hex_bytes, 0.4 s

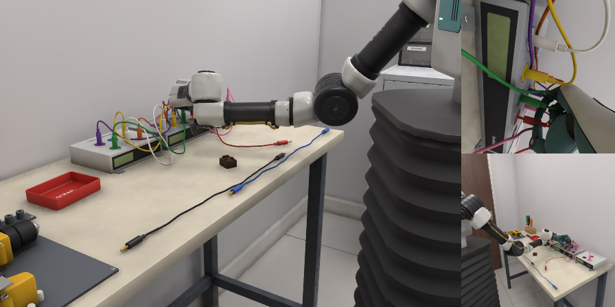R -112 309 1287, 26 44 86, -95 -4 30, 0, tips 17 35 107, 21 55 109, 6 45 62, -11 43 56, -22 42 50. Base. Camera 390, 0 33 94, 100 1 0

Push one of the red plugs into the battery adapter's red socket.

800800800800800800FFF8048027FC8077FF800800800800800800800800800800800800800
